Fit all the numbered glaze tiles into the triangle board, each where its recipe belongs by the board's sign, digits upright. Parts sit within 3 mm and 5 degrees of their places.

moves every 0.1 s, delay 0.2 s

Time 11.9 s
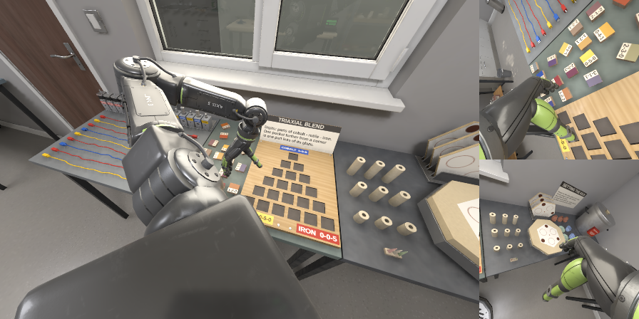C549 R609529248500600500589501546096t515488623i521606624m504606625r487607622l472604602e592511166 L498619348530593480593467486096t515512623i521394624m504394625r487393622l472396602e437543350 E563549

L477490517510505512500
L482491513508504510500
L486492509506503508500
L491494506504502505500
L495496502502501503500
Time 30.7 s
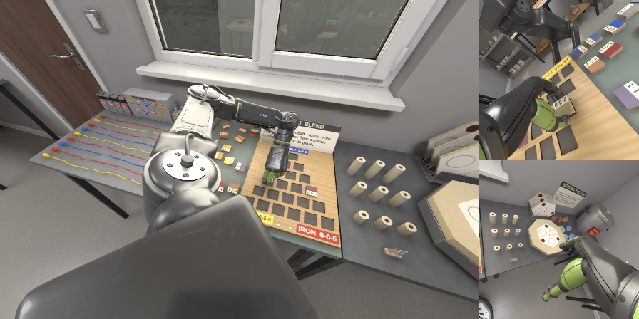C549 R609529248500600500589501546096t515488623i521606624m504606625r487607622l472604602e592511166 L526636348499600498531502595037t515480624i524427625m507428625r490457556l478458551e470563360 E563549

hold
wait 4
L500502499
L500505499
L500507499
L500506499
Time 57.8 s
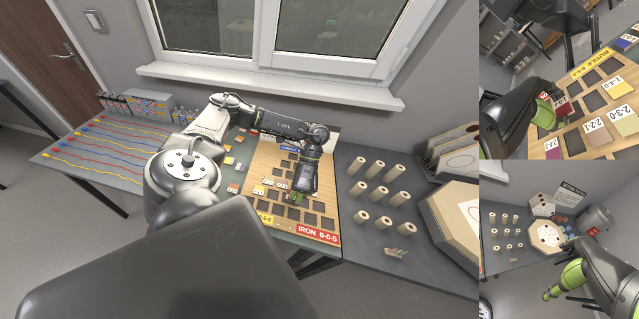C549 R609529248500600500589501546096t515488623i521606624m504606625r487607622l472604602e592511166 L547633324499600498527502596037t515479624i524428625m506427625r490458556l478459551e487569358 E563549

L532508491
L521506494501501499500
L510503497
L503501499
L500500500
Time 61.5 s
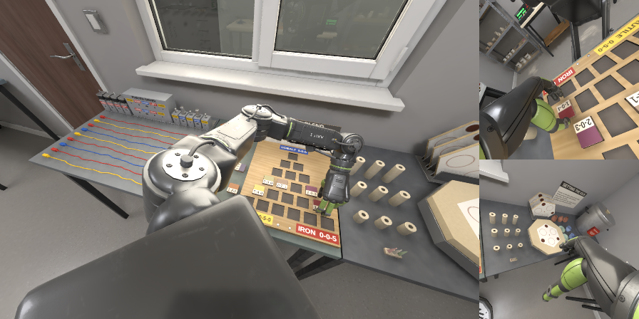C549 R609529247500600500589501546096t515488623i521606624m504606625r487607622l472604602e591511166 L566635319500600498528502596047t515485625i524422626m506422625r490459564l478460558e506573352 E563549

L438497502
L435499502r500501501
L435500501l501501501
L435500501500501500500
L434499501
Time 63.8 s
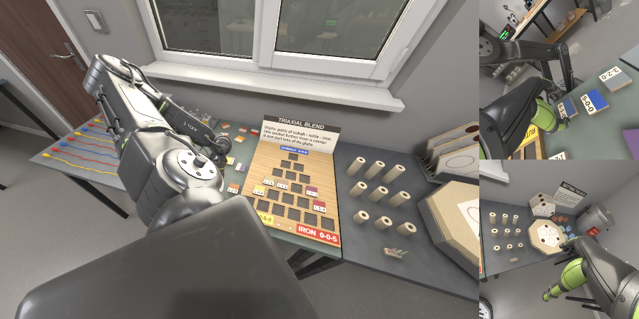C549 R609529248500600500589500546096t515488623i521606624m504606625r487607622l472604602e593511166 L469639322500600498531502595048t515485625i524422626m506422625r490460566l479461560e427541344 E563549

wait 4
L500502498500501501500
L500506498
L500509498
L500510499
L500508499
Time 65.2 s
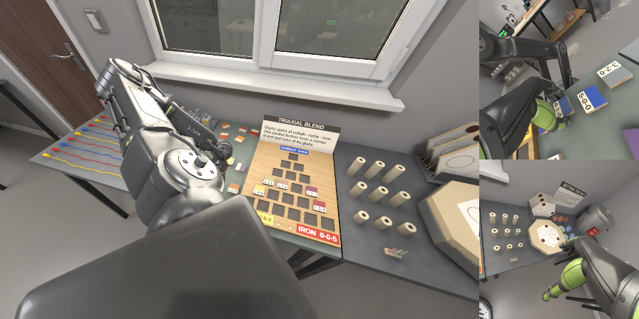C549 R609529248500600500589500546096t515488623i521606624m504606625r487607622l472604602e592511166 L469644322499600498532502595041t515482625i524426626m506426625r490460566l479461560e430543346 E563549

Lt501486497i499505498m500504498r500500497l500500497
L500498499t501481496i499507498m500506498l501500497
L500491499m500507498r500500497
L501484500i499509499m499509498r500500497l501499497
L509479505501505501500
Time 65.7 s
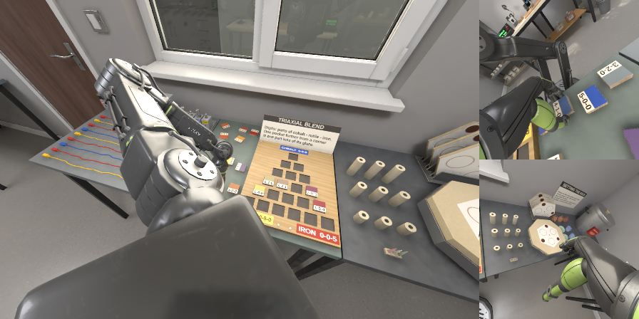C549 R609529248500600500589500546096t515488623i521606624m504606625r487607622l472604602e593511166 L469644322499600498532502595037t515479624i524427625m507427625r491460564l479461557e430543346 E563549

L520477511501511501500r500500497l500500498
L534480519500518500500i499509498r500500497l500500498
L545484526499525500500
L553491531500530500500r499499498l500499498
L558496534501532500500
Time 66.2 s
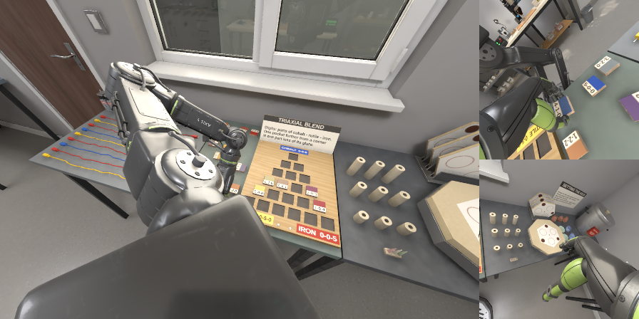C549 R609529248500600500589500546096t515488623i521606624m504606625r487607622l472604602e593511166 L480634329499600498550502586037t515480624i523428625m506428625r491460559l479461553e432545348 E563549

L561499535501533500500
L560499535501533500500r500499499l500499499e566529513
L560499534501533500500e566518508
L559500534501533500500e565505504
L558500535501534500500r500499499l500499499e564493500
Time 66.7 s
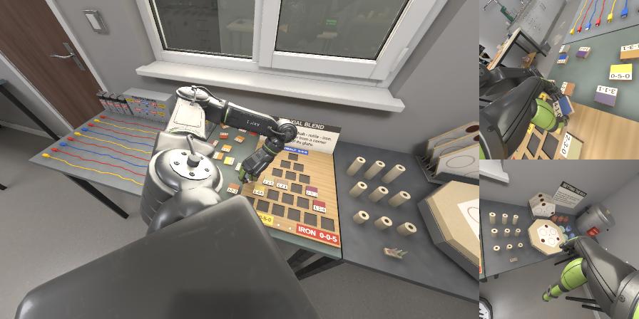C549 R609529248500600499589501546096t515488623i521606624m504606625r487607622l472604602e592511166 L510632347498600498590502543037t515480624i523428625m506428625r490459557l479459552e462564359 E563549

L557500535501533500500e561483496
L552503532501530500500e557481492
L544507528502526499500r499498499e546486490
L532508521502519499500
L520507514501513499500
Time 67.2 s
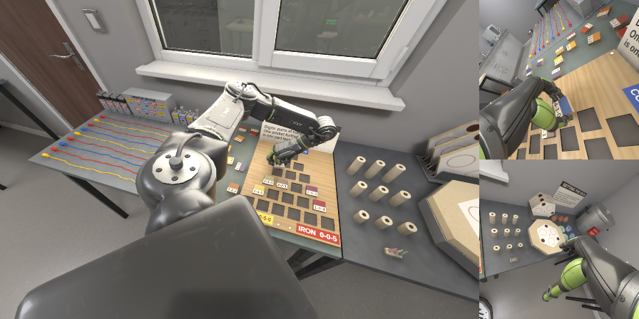C549 R609528248500600500589501546096t515488623i521606624m504606625r487607622l472604602e592510166 L540633365497600499599503487037t515480624i523428625m506428625r490458556l478458551e495560358 E563549

L509505508501507499500
L503503503501503499500
hold
hold
hold
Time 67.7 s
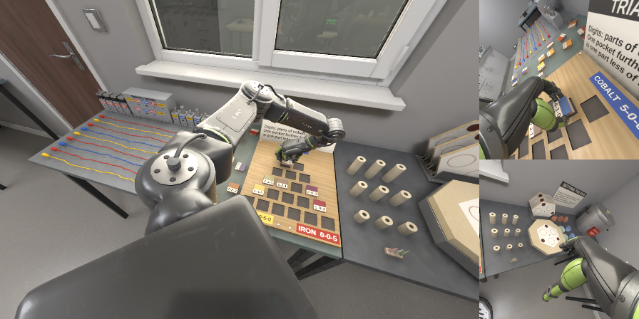C549 R609528247500600500589500546096t515488623i521606624m504606625r487607622l472604602e592510166 L548636370498600500596502471037t515480624i523428625m506428625r489457556l478458550e505559355 E563549

hold
hold
L498499499
hold
hold
L499498500
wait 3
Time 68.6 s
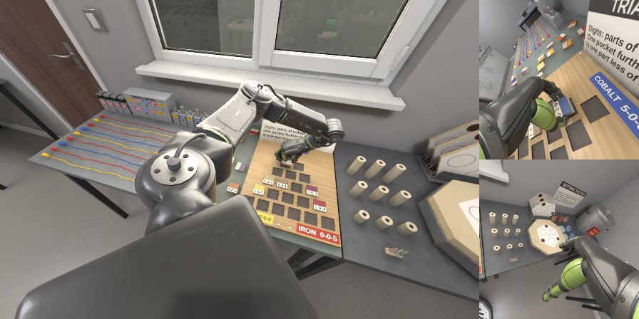C549 R609528247500600500589501546096t515488623i521606624m504606625r487607622l472604602e592510166 L548636370498600500596502471037t515480624i523428625m506428625r489457556l478458550e505559355 E563549

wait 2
L500501499500500501500
L501504499
L500506498
L500506499
L500505499
L499504499
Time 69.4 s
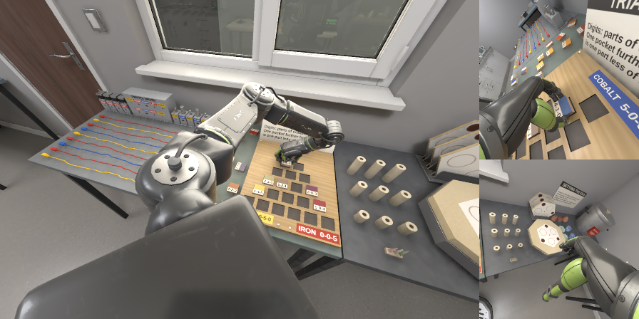C549 R609528247500600500589501546096t515488623i521606624m504606625r487607622l472604602e592510166 L548639370497600500596503471037t515480624i523428625m506428625r489457556l478458550e506560355 E563549

L499502499
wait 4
Lt501491499i500504499m500504499
Lt500501500i500501500m500501500
Lt500502500i500498500m500498500
Lt500504500i500496500m500496500
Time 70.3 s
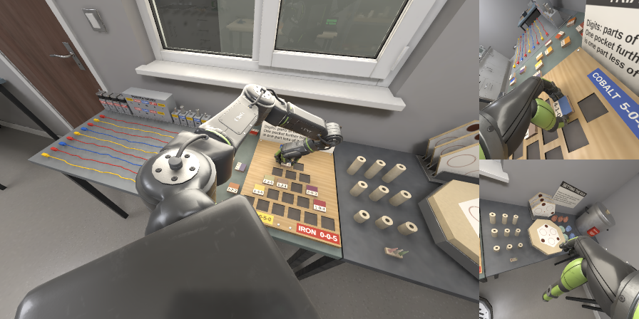C549 R609528248500600500589501546096t515488623i521606624m504606625r487607622l472604602e592510166 L548640370498600500596502471037t515480624i524427625m506427625r489457556l478458550e506561355 E563549

Li500496500m500496500
Lt500503500
Lt500503500
hold
L499495499t500501500r500501502l500501501
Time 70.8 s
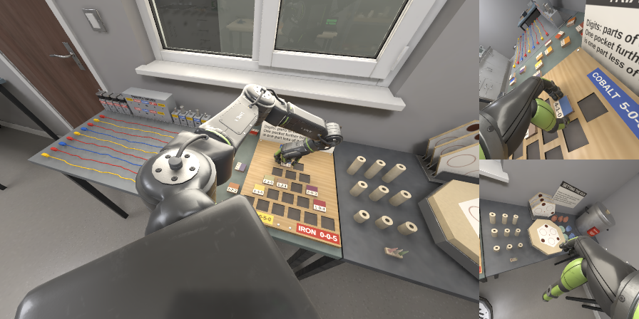C549 R609528248500600500589501546096t515488623i521606624m504606625r487607622l472604602e592510166 L548640370498600500596502471047t514484624i524422625m506422625r489457556l478458550e506561355 E563549

L499489499500500499500r500502506l501502505
L494484502499503499500t501499500r500501504l500502504
L485482508500510500500r501503504l501502505
L473484516500519500500r501502504l501501504
L462489524500528500500l501500504
L453494532500534500500r500500502l500500502
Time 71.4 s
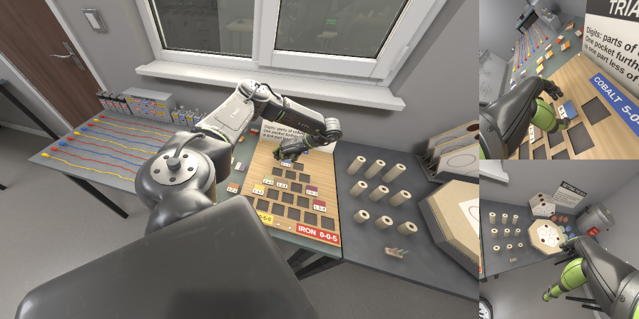C549 R609528247500600500589501546096t515488623i521606624m504606625r487607622l472604602e591510166 L545635372498600500593502465047t515485624i524422625m506422625r490459561l478461555e501557357 E563549

L449498538500539500500r500500502l500500501
L450499543500542500500
L454499548501543500500r499499501e425496491
L463500553501543500500
L475501559500543500500
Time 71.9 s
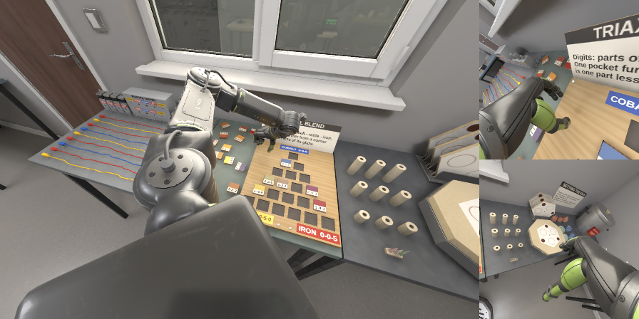C549 R609528247500600500589501546096t515488623i521606624m504606625r487607622l472604602e592510166 L522632390499600500553500415047t515484624i524422625m506422625r491461565l479461559e467552361 E563549

L488505559500540500500
L503509554501535499500
L512511542502528499500
L514510529502520499500
L511507517501512499500
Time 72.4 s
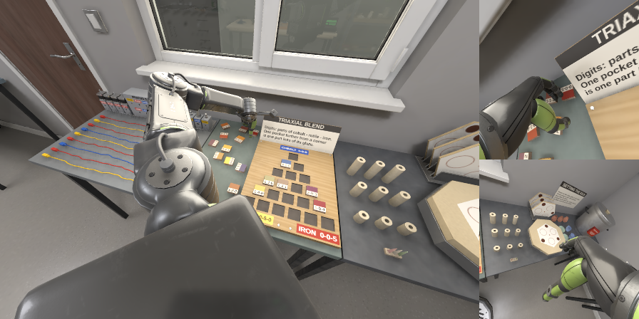C549 R609529248500600500589501546096t515488623i521606624m504606625r487607622l472604602e593511166 L512636419500600500482499402047t515484624i524422625m506422625r490460566l479461559e450554357 E563549

L507502508501505499500
L502500502
hold
hold
L500498499500500500500
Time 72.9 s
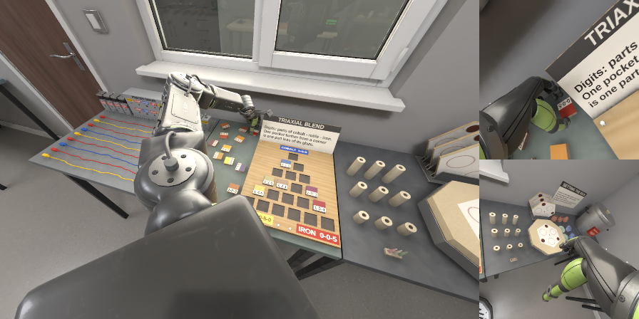C549 R609529247500600500589501546096t515488623i521606624m504606625r487607622l472604602e592511166 L516640428500600501462501408047t515484624i524422625m506422625r490460566l479461559e457555359 E563549

hold
hold
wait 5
L500498498
hold
hold
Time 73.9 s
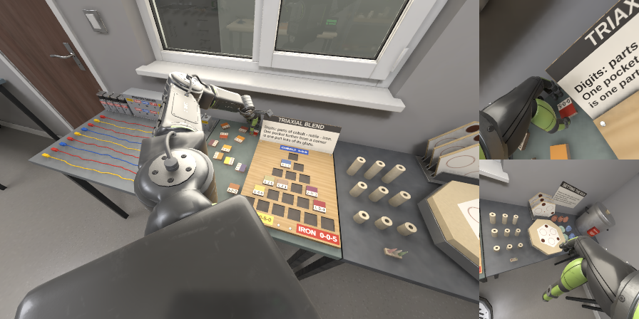C549 R609529247500600500589501546096t515488623i521606624m504606625r487607622l472604602e592511166 L516640428501600501462501408047t515484624i524422625m506422625r490460566l479461559e458555359 E563549

L501501499
L501504499
L500508499
L499509499
L500507499
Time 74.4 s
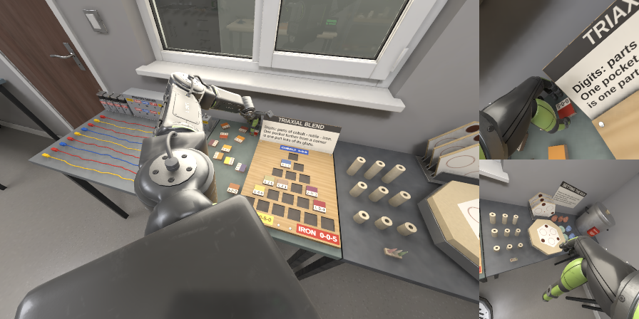C549 R609529247500600500589501546096t515488623i521606624m504606625r487607622l472604602e592511166 L516642428501600501462501408047t515484624i524422625m506422625r490460566l479461559e458555359 E563549

L500504499t500495500i500505500m500505500
hold
Lt500495500i500505500m500505500
Lt500499500i500501500m500501500
Lt500493499i500503499m500503499r500500499l500500499
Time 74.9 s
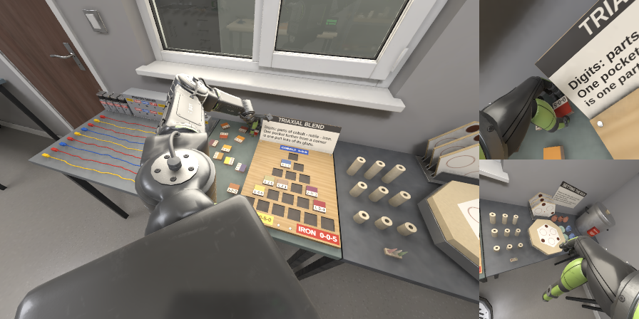C549 R609529247500600500589501546096t515488623i521606624m504606625r487607622l472604602e592511166 L516645428500600501462501408039t515481624i524427626m506427626r490460566l479461559e460556359 E563549

Lt501486498i499506499m500506498r500500497l501500497
L500497499t501483496i499508498m500508497
L500490499r500500497l501499497
L498483497500499500500t501483496i499510498m500509497r500500497
L491478490500494500500m500509498l500500498
L485477481500487500500r500499497l500500498
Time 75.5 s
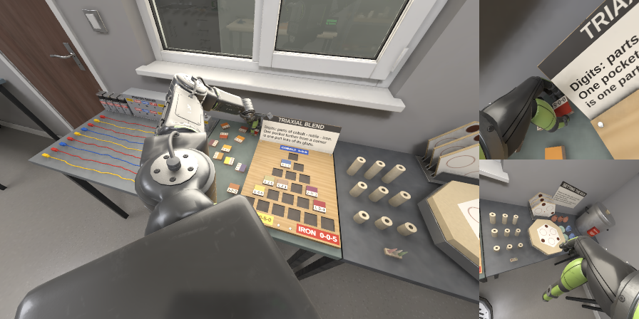C549 R609529247500600499589501546096t515488623i521606624m504606625r487607622l472604602e592511166 L516643428501600501462501407037t515480624i523427625m506427625r490460562l479460556e460556359 E563549

L481480467500477500500
L483484454500468500500r500499497l500499498
L492489443500462500500
L503495436500459500500
L513498433500458500500i499509499r500499499l500499499e533498512
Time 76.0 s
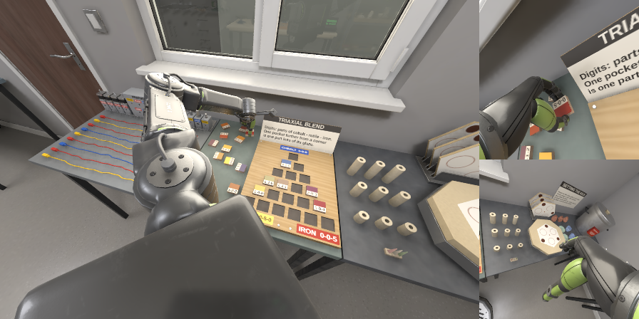C549 R609529247500600500589500546096t515488623i521606624m504606625r487607622l472604602e593511166 L509633413500600502500502400037t515480624i523428625m506428625r490459558l478459553e447554355 E563549

L520499434499457500500e550497515
L526499436499457501500e562496514
L529500437499457501500r500499499l500500499
L532499438498457501500
L534499439498457500500
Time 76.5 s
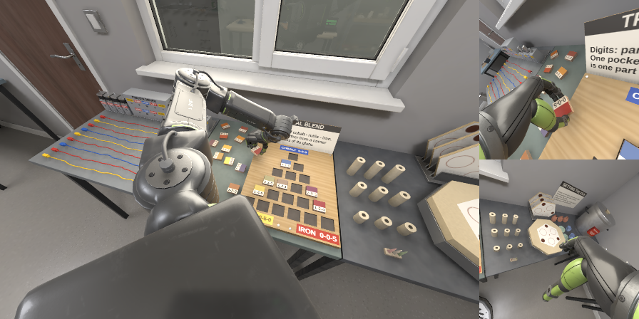C549 R609529248500600499589501546096t515488623i521606624m504606625r487607622l472604602e592511166 L518632379500600503570502429037t515480624i523428626m506428625r490458557l478458551e464553360 E563549

L536499440498457500500
L537500441498457500500e554506490
L539500441498456500500e549501488
L541499442498456500500e541504487
L541499443498457499500e534510487
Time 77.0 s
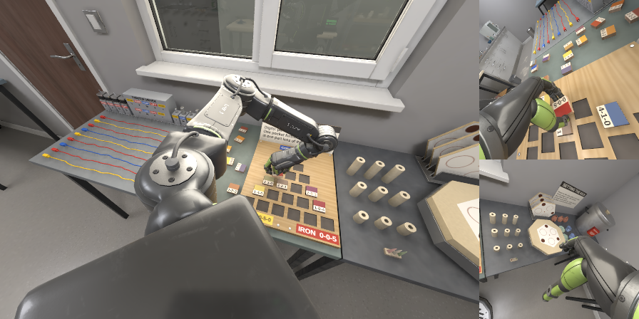C549 R609529248500600500589500546096t515488623i521606624m504606625r487607622l472604602e592511166 L536633349499600501600501500037t515480624i523428626m506428625r490457556l478458551e494556359 E563549

L542499444499457499500e529509487
L542500445499457499500e523512488
L542502445498457499500e518516489
L539505451498461499500
L533507459498467499500
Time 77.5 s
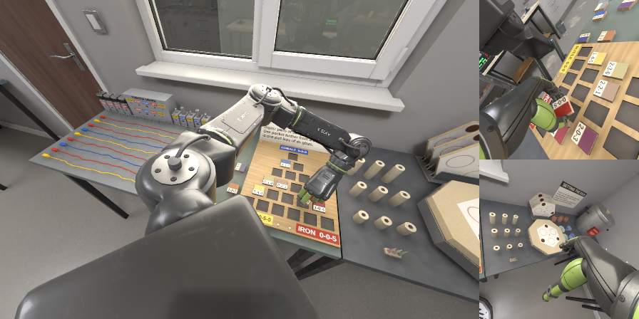C549 R609529248500600500589501546096t515488623i521606624m504606625r487607622l472604602e592511166 L558632320499600500571501571037t515480624i523428626m506428625r490457556l478458551e511560353 E563549

L525507469499475499500
L517507479499483499500
L509505488499491499500
L503502494499496499500
hold
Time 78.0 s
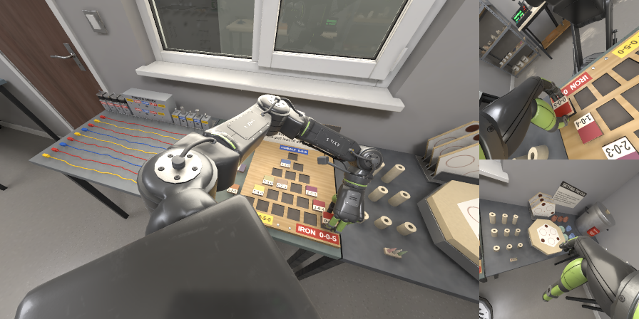C549 R609529247500600500589501546096t515488623i521606624m504606625r487607622l472604602e592511166 L571636304499600499531501595037t515480624i523428626m506428625r490457556l478458551e516565349 E563549

hold
L500499499500500499500
hold
hold
L499499500
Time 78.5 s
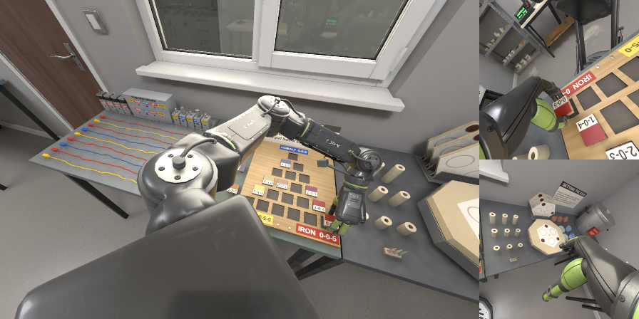C549 R609529247500600500589501546096t515488623i521606624m504606625r487607622l472604602e592511166 L572636303500600498529502596037t515480624i523428626m506428625r490457556l478458551e516566349 E563549

hold
L498499501
L498500501
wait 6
L499501500
L498505501499499501500
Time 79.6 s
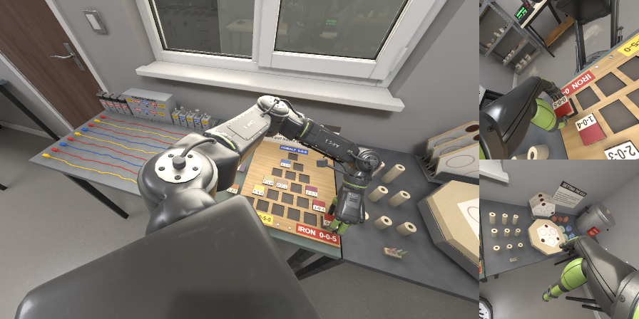C549 R609529248500600500589501546096t515488623i521606624m504606625r487607622l472604602e592511166 L572637303500600498529502596037t515480624i523428626m506428625r490457556l478458551e516566349 E563549

L498507501
L499507500
L499505499
L499504499
hold
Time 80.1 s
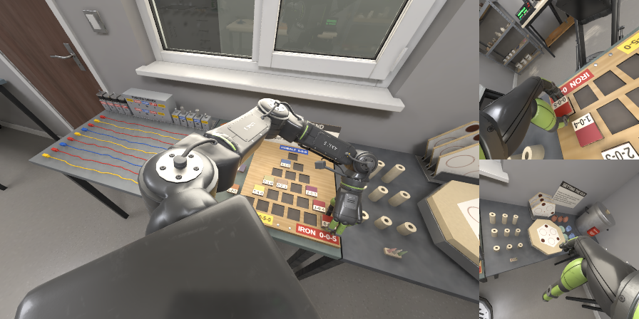C549 R609529247500600500589501546096t515488623i521606624m504606625r487607622l472604602e592511166 L572640304499600497528503596037t515480624i523428626m506428625r490457556l478458551e516567348 E563549

hold
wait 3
L499499500t501491499i500505499m500504499
Lt500501500i500501500m500501500
Lt500502500i500498500m500498500
Lt500503500i500495500m500496500
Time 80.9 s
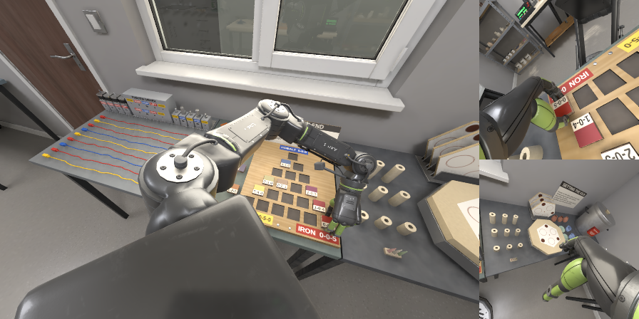C549 R609529248500600500589501546096t515488623i521606624m504606625r487607622l472604602e592511166 L572641304499600497528503596038t515480624i524428626m506427625r490457556l478458551e516568348 E563549

Lt500503500m500496500
Lt500502500i500496500m500497500
Li500498500m500498500r500502503l500501501
Lr500502506l501502505
L499495499r500501504l501501504
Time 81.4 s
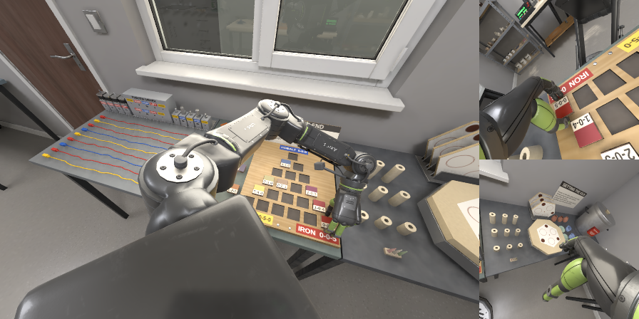C549 R609529248500600500589501546096t515488623i521606624m504606625r487607622l472604602e592511166 L572641304499600497528503596047t515484624i524422626m506423626r490457556l478458551e516568348 E563549

L499489499501500499500r500500502l501502504
L494484501r500500502l501501505
L483482503
L469485507500501500500i500501500r500500502
L456489511r500500502
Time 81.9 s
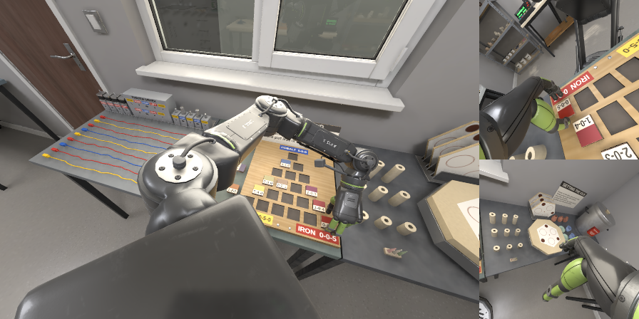C549 R609529248500600500589501546096t515488623i521606624m504606625r487607622l472604602e591511166 L570636304500600498528502596047t515484624i524422626m506422626r490459562l479461558e515566349 E563549

L444494513r500500502
L437497514500501500500r500500502
L434499515
L433500516500501501500
L433500515
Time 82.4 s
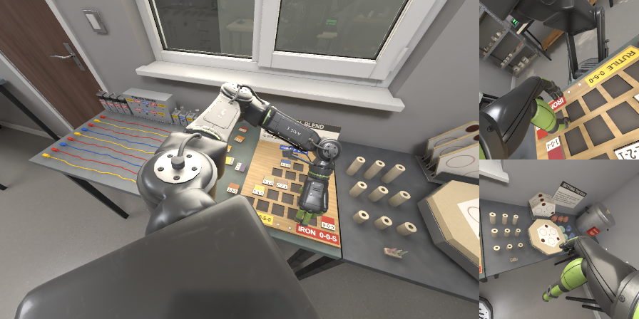C549 R609529247500600500589501546096t515488623i521606624m504606625r487607622l472604602e592511166 L543632310501600499530501595047t515484624i524422626m506422626r490459565l479461560e492561359 E563549

L433499515500501501500
L434499515
L434500515500501501500
L433500515
L433499515500501501500
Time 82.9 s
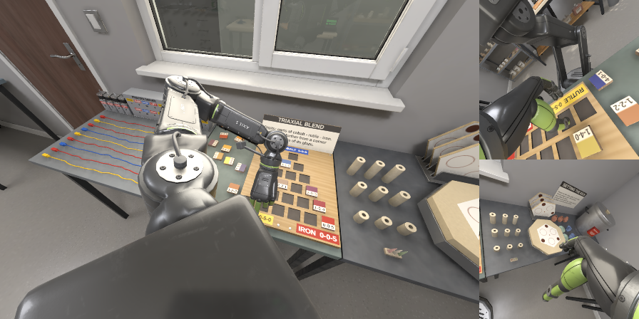C549 R609529248500600500589501546096t515488623i521606624m504606625r487607622l472604602e592511166 L508632319501600499531501595047t515484624i524422626m506422626r490459566l479461560e456557359 E563549

L434500515e441485466
L434501515500501501500e448486462
L438504515
L445509513500501501500
L457513510
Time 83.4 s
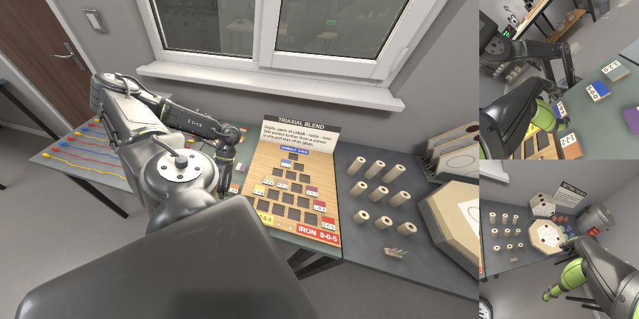C549 R609529248500600500589501546096t515488623i521606624m504606625r487607622l472604602e593511166 L473633327500600499532501595047t515484624i524422626m506422626r490459566l479461560e424549342 E563549

L470513507
L483509505
L492504502
L498501500
Le499503499
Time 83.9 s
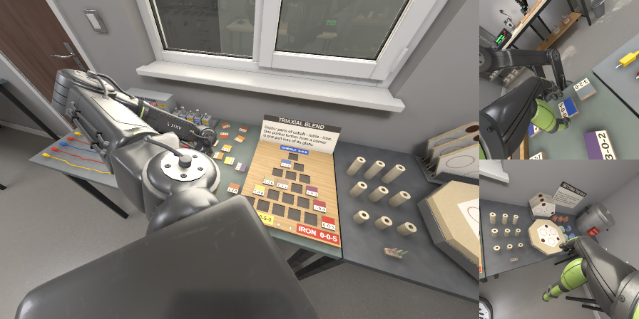C549 R609529248500600500589500546096t515488623i521606624m504606625r487607622l472604602e593511166 L455639332500600498533502594047t515484624i524422626m506422626r490459566l479461560e416543333 E563549

hold
hold
hold
hold
hold
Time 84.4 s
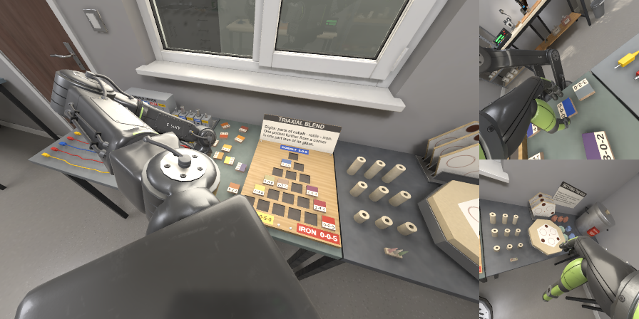C549 R609528248500600500589500546096t515488623i521606624m504606625r487607622l472604602e593511166 L455638332499600499533501594047t515484624i524422626m506422626r490459566l479461560e415544333 E563549

L502499499
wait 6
L500502498
L500506497
L500509498
L500510499
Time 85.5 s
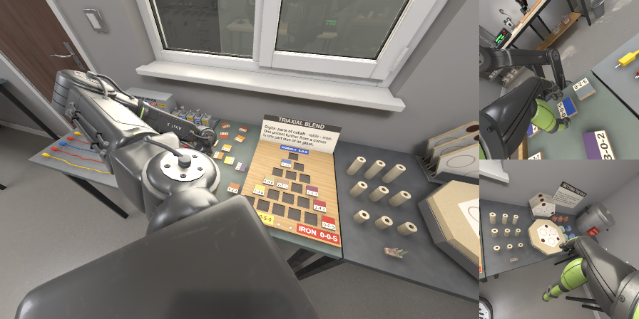C549 R609528248500600500589500546096t515488623i521606624m504606625r487607622l472604602e593511166 L455639331499600499533501594047t515484624i524422626m506422626r490459566l479461560e416544333 E563549

L500507499
L501504499t500495500i500506500m500505500
hold
Lt500495500i500506500m500505500
Lt500499500i500502500m500501500
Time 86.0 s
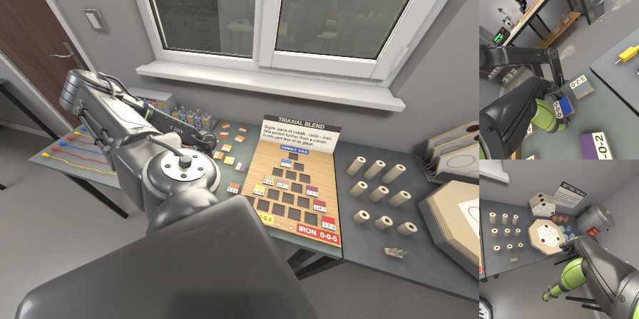C549 R609528248500600500589500546096t515488623i521606624m504606625r487607622l472604602e592511166 L455643331499600499533501594045t515483624i524424626m506423626r490459566l479461560e418545335 E563549

Lt500493499i499504499m500503499r500500499l500500499
Lt501486497i499507498m500506498r500500497l500500497
L500498499t502482497i499509498m500508498l501500497
L500491499m500507498r500500497
L502483500500501500500t501483497i499510498m500508498r500500497l501499497
L509479504500504500500t501483496
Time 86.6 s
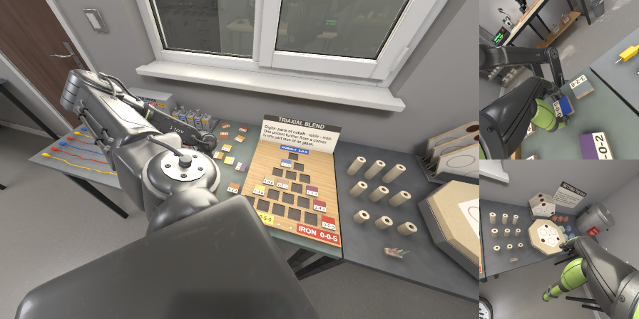C549 R609528248500600500589500546096t515488623i521606624m504606625r487607622l472604602e592511166 L455643331499600499533501594037t515480624i524428625m506427625r490459563l479461557e418545335 E563549

L520478508499508500500r500500497l500500498
L534480515500514500500l500500498e517510520
L545484521500519500500r499499497l500500498e531517531
L553490526501522500500
L558496527501524500500
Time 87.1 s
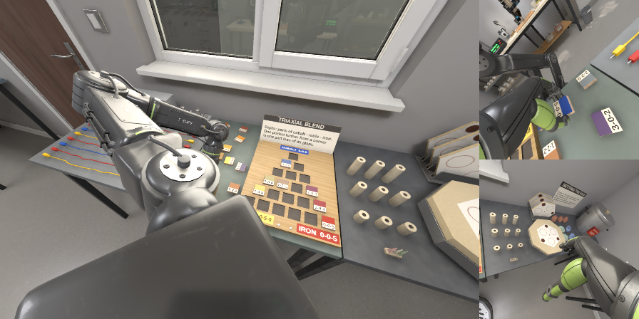C549 R609529248500600500589500546096t515488623i521606624m504606625r487607622l472604602e593511167 L465633336500600498548502588037t515480624i524428625m507427625r491459559l479460553e420546338 E563549

L560498528501525500500r500499499l500499499
L560498527500525500500
L559498527501524500500e565511522
L559499527501525500500r500499499l500499499
L559499528501525500500
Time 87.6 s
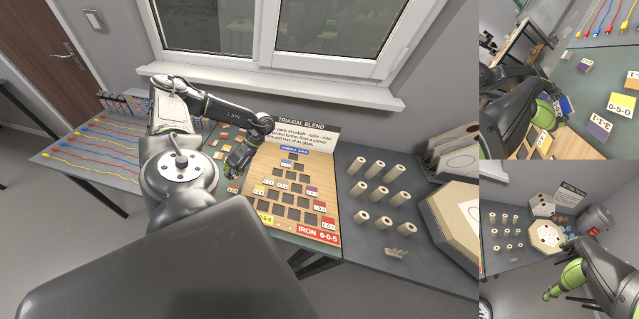C549 R609529248500600499589501546096t515488623i521606624m504606625r487607622l472604602e592511166 L496632351499600498581502559037t515480624i524428625m507427625r490458557l478459552e449555356 E563549

L559499527501525500500
L559498527501525499500
L558499527501525499500e561498494
L558500528501525500500e563494489
L558500528502524499500e561498484
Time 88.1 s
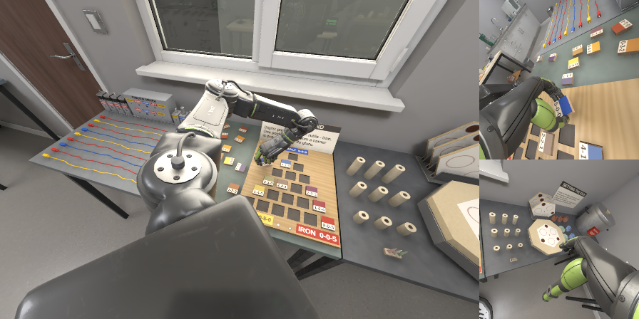C549 R609529248500600500589501546096t515488623i521606624m504606625r487607622l472604602e592511166 L527633366498600498599502517037t515480624i524428625m507427625r490457556l478459551e482560360 E563549

L552503525502522499500e553505481
L543506521501519499500e545505479
L530509516501515500500e533508481
L520506511501510499500e522507486
L509505506501505499500
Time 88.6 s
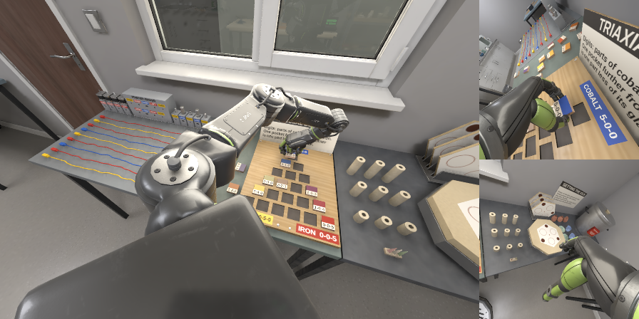C549 R609529247500600500589501546096t515488623i521606624m504606625r487607622l472604602e592511166 L555635379498600500597502477037t515480624i524428625m507427625r490457556l478459551e512560352 E563549

L503502503
hold
hold
hold
hold
hold
